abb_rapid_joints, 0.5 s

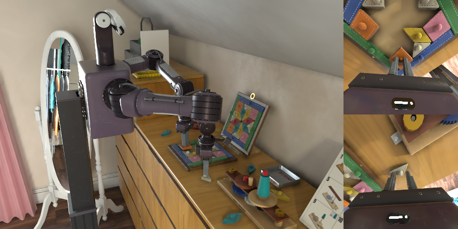R joints 98 51 -114 116 -71 -4 1, 407 -211 1076, 0 0 -100, -46 -89 0, 28. L joints 98 22 -113 104 -69 2 -58, 428 60 1080, 0 0 -100, -76 -65 0, 13. Torso joints 934. Base. Camera -130 -1228 1759, 33 88 -35, 93 -36 -2
T_ROB_R: MoveAbsJ [97.9,51.2,-114.5,116.2,-71.3,-3.9,1.1], vmax, fine, tool0;
T_ROB_R: g_MoveTo 28.4;
T_ROB_L: MoveAbsJ [97.9,22.1,-112.7,104.2,-69.1,1.9,-58.0], vmax, fine, tool0;
T_ROB_L: g_MoveTo 13.5;
Set_torso [934.1];
Set_base [0.0,0.0,0.0];

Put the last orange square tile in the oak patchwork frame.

T_ROB_R: MoveAbsJ [97.6,50.6,-114.4,115.9,-71.2,-4.0,1.2], vmax, fine, tool0;
T_ROB_L: MoveAbsJ [97.8,22.4,-112.8,104.2,-69.0,1.9,-58.3], vmax, fine, tool0;
T_ROB_L: g_MoveTo 0.5;
Set_base [0.1,0.1,0.0];
